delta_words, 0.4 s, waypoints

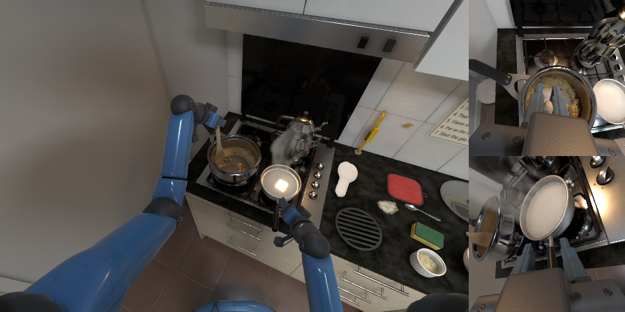R 197 710 355, -8 57 82, 76 56 -32, 42. L -55 546 635, 45 72 53, 77 0 -64, 14. Base. Head 0 50. Camera 911, 0 77 64, 100 0 0

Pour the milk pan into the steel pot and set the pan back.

R right 0 L right 1 up 1 near 1 close 13 B500500500 E501500
